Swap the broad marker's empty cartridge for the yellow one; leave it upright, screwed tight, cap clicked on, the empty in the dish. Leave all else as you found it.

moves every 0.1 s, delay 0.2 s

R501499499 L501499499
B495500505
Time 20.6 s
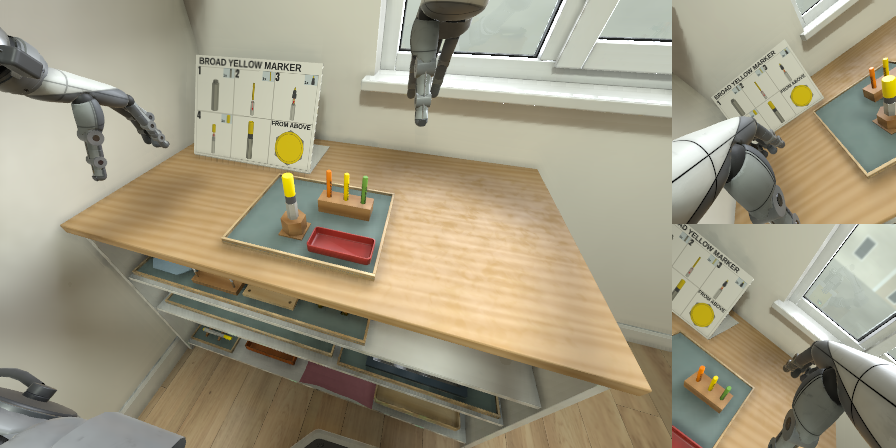C543 R531531355500600500524500597104t509490633i525612635m507613635r489613631e604502299 L412553355500600500476500403104t509510633i525388635m507387635r489387631e354555282

B482501516
B466502528
B458503534
B461503532
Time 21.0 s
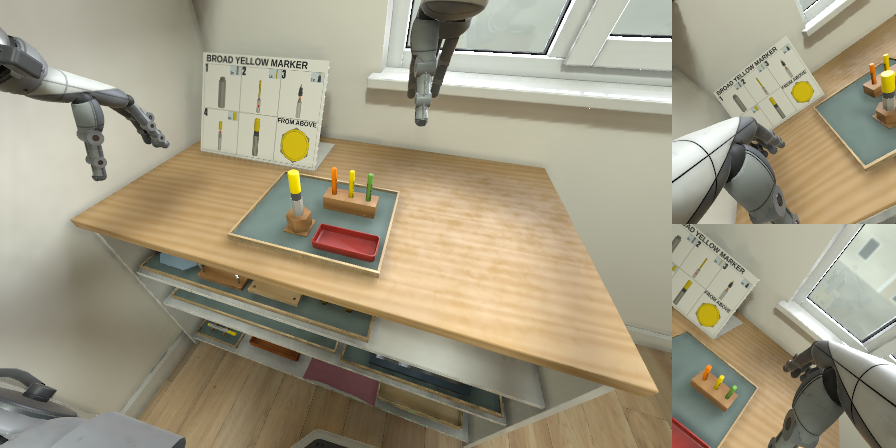C543 R531531354500600499524501597104t509490633i525612635m507613635r489613631e603501297 L412553354500600499476499403104t509510633i525388635m507387635r489387631e353555280

B475502521
R505504505
hold
hold
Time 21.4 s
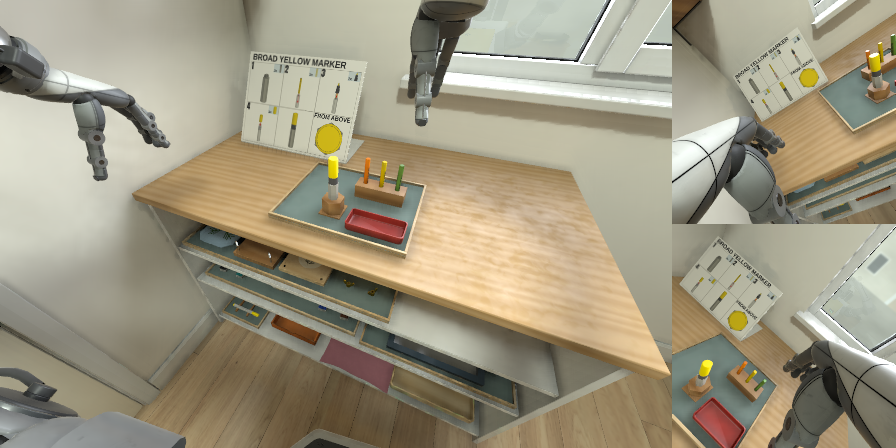C542 R532530356501600500524500597104t509490633i525612635m507613635r489613631e605502301 L413553356500600500476500403104t509510633i525388635m507387635r489387631e354555284

hold
L498497494
hold
hold
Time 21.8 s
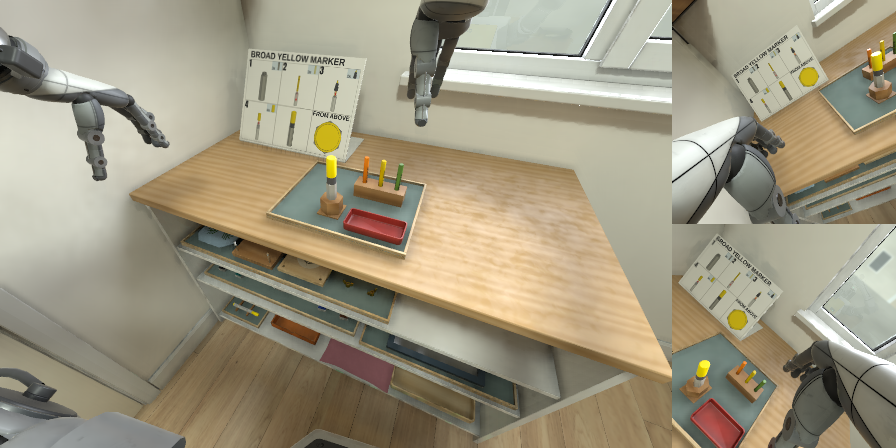C543 R531530355500600500524500597104t509490633i525612635m507613635r489613631e604502299 L412553355500600500476500403104t509510633i525388635m507387635r489387631e354555282

hold
hold
hold
hold
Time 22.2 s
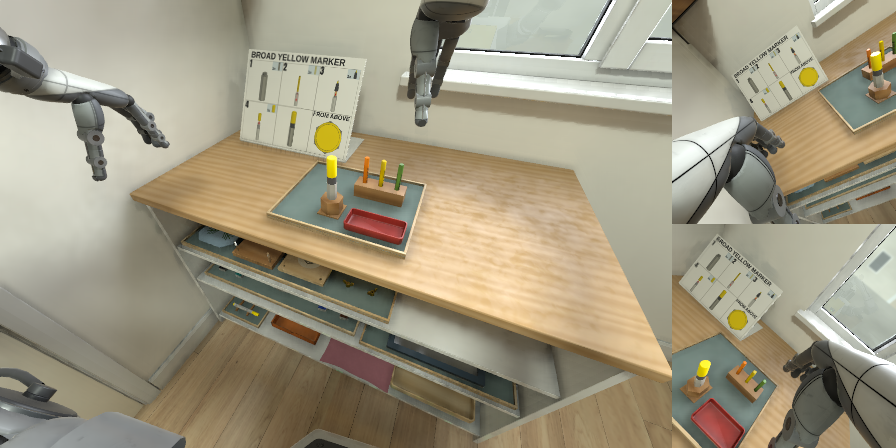C543 R531531355500600500524500597104t509490633i525612635m507613635r489613631e603502299 L412553355500600500476500403104t509510633i525388635m507387635r489387631e353555282

Lr500502500
Lr499521500
Li501500500r499555485
Lr500563458
Lr501544444
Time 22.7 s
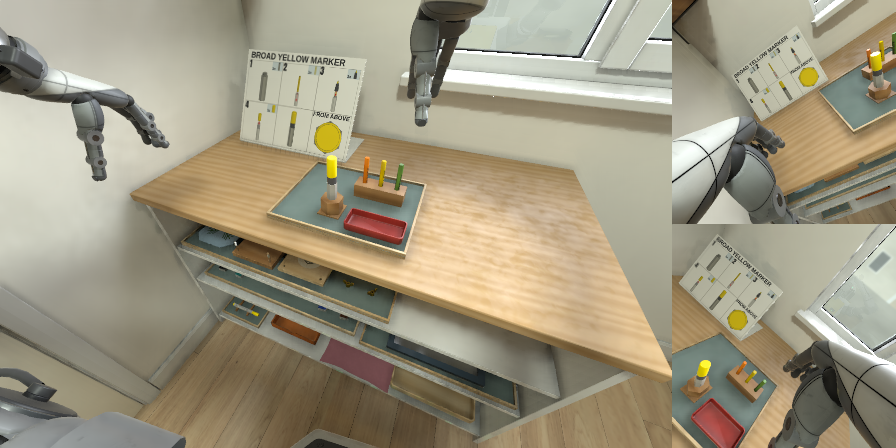C543 R531531355500600500524500597104t509490633i525612635m507613635r489613631e604502299 L412553355500600500476500403104t509510633i525388635m507387635r488401632e354555282

Lr502515457
Lr501502481
Lr501500494
Lr500500498
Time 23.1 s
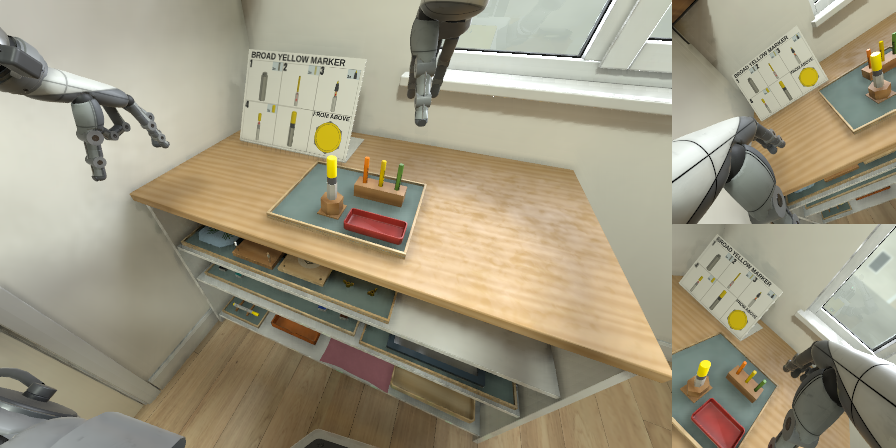C543 R531531355500600500524500597104t509490633i525612635m507613635r489613631e604502299 L412553355500600500476500403104t509510633i526388635m507387635r489457574e354555282

Ri499500500m500493500r500498500
Ri496500500m499472494r499479500
Ri493500500m499446474r499445485
Ri493500499m500445451r500437458
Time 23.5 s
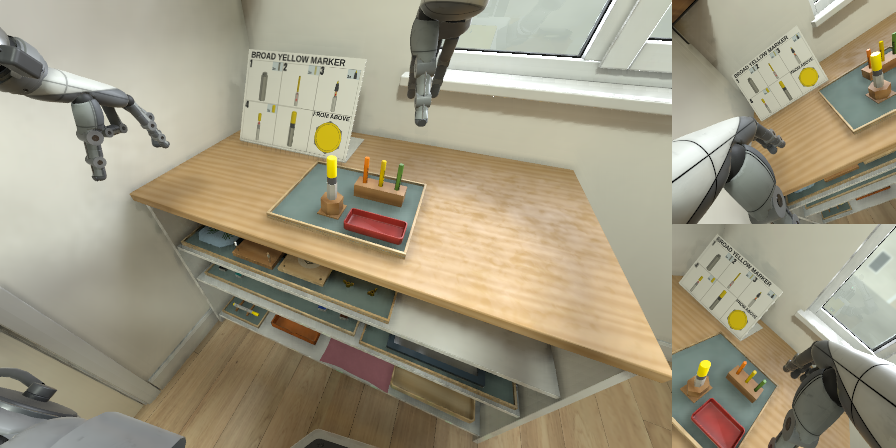C543 R531531355500600500524500597101t509490633i523612635m506602634r488607632e604502299 L412553355500600500476500403104t509510633i526388635m507387635r489457571e354555282

Rr501456444
Ri498502499m501489473r502485457
hold
Rm500500495
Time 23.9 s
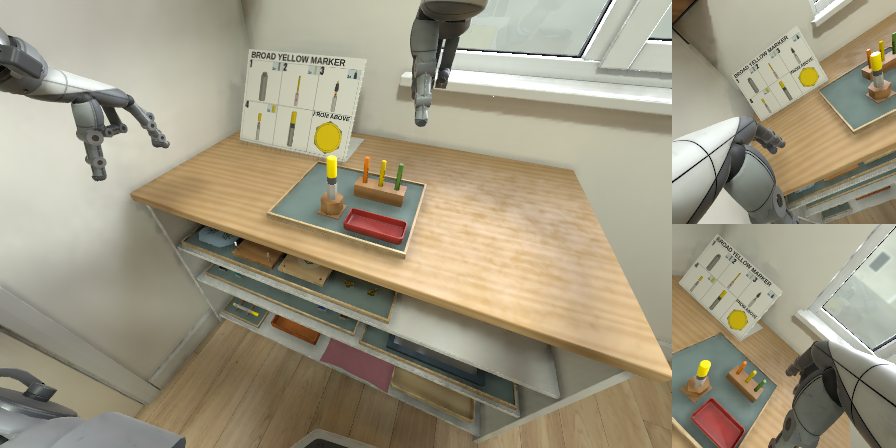C543 R531531355500600500524500597072t509490633i517608636m506547586r489543577e604502299 L412553355500600500476500403104t509510633i526388635m507387635r489457571e354555282

R502500498t501504501i499500500r500500498 L501499499t501496501i500502501m500502500
R507504496500501500500t501507501i500496500 L505499500500503500500t501493501i500506501m500505500
R514508494t502510500i500493500 L510499501500506500500t502491500i500509500m500508500
R526516490500503500500t502510500i500491500 L517499502501511500500t502490500i500508499m500510500
